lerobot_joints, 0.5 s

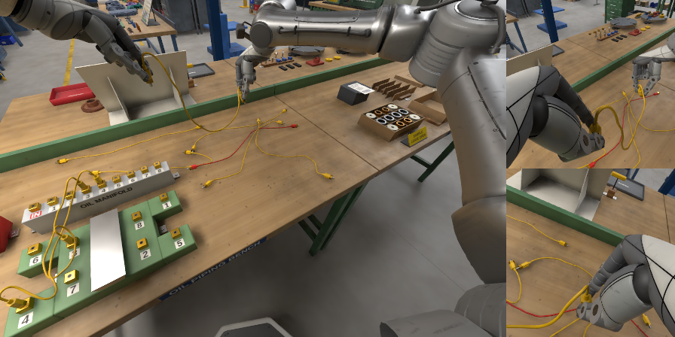R joints 98 49 -83 87 94 -59 50, 748 -71 243, -21 17 -96, 94 29 -16, 2, tips 16 37 135, 17 62 136, 7 49 67, -11 47 59. L joints 97 82 -69 126 91 -54 81, 594 147 381, -4 -52 -85, -100 7 0, 1, tips 16 -38 135, 17 -63 136, 7 -49 67, -11 -47 60. Torso joints 688. Base. Head -9 46. Camera 136 -11 538, 69 -11 -72, -15 -99 0
{"right_j1.pos": 98.1, "right_j2.pos": 48.7, "right_j3.pos": -82.8, "right_j4.pos": 87.3, "right_j5.pos": 93.9, "right_j6.pos": -58.6, "right_j7.pos": 49.6, "right_grip.pos": 2, "right_thumb_x.pos": 16.3, "right_thumb_y.pos": 37.4, "right_thumb_z.pos": 134.5, "right_index_x.pos": 17.0, "right_index_y.pos": 62.2, "right_index_z.pos": 136.0, "right_middle_x.pos": 7.2, "right_middle_y.pos": 48.7, "right_middle_z.pos": 67.3, "right_ring_x.pos": -10.8, "right_ring_y.pos": 46.8, "right_ring_z.pos": 59.2, "left_j1.pos": 97.2, "left_j2.pos": 81.6, "left_j3.pos": -68.9, "left_j4.pos": 125.9, "left_j5.pos": 90.8, "left_j6.pos": -53.8, "left_j7.pos": 81.4, "left_grip.pos": 1, "left_thumb_x.pos": 16.5, "left_thumb_y.pos": -38.3, "left_thumb_z.pos": 134.6, "left_index_x.pos": 16.9, "left_index_y.pos": -63.0, "left_index_z.pos": 136.0, "left_middle_x.pos": 7.0, "left_middle_y.pos": -49.0, "left_middle_z.pos": 67.3, "left_ring_x.pos": -10.8, "left_ring_y.pos": -46.5, "left_ring_z.pos": 60.0, "t1.pos": 688.4, "forward.pos": 0.0, "left.pos": 0.0, "turn_left.pos": 0.0, "pan.pos": -8.7, "tilt.pos": 45.9}

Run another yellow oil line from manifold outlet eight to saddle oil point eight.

{"right_j1.pos": 98.0, "right_j2.pos": 48.8, "right_j3.pos": -82.8, "right_j4.pos": 87.5, "right_j5.pos": 94.0, "right_j6.pos": -58.6, "right_j7.pos": 49.6, "right_grip.pos": 0, "right_thumb_x.pos": 19.5, "right_thumb_y.pos": 55.2, "right_thumb_z.pos": 128.9, "right_index_x.pos": 20.1, "right_index_y.pos": 43.9, "right_index_z.pos": 128.8, "right_middle_x.pos": 7.2, "right_middle_y.pos": 48.7, "right_middle_z.pos": 66.7, "right_ring_x.pos": -10.9, "right_ring_y.pos": 46.9, "right_ring_z.pos": 59.1, "left_j1.pos": 97.2, "left_j2.pos": 81.4, "left_j3.pos": -68.9, "left_j4.pos": 125.9, "left_j5.pos": 90.6, "left_j6.pos": -53.8, "left_j7.pos": 81.7, "left_grip.pos": 0, "left_thumb_x.pos": 23.5, "left_thumb_y.pos": -56.3, "left_thumb_z.pos": 128.6, "left_index_x.pos": 20.1, "left_index_y.pos": -43.5, "left_index_z.pos": 128.9, "left_middle_x.pos": 6.9, "left_middle_y.pos": -48.7, "left_middle_z.pos": 67.1, "left_ring_x.pos": -10.8, "left_ring_y.pos": -46.5, "left_ring_z.pos": 60.1, "t1.pos": 688.4, "forward.pos": -0.1, "left.pos": -0.3, "turn_left.pos": 0.0, "pan.pos": -8.7, "tilt.pos": 45.9}
